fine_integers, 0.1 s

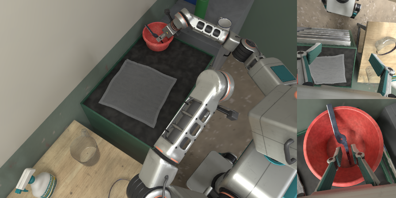R 855 -308 58, 51 0 -86, -1 -100 -1, 28. L 342 116 321, 2 0 -100, -1 100 0, 130. Camera 241 485 1126, 32 -36 -88, -74 -67 0
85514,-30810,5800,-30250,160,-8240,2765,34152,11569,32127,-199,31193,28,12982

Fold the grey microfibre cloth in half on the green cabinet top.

85059,-30688,8423,-30250,152,-8237,2767,39541,12463,29294,-665,30536,31,12386
